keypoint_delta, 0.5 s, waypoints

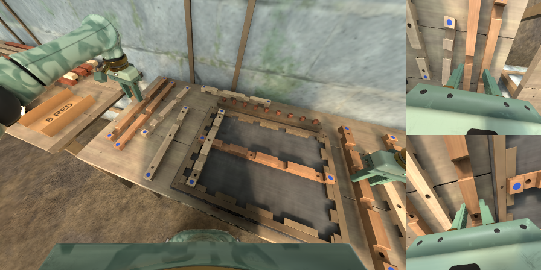R 498 424 134, 0 100 0, -94 0 35, 28. L -276 350 447, 0 100 0, -89 0 45, 44. Base. Head 0 54. Camera 453, 0 81 59, 100 0 0

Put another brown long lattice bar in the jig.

R462449533476501514525501487 L500500500499500500500501500 B500500500 E499501
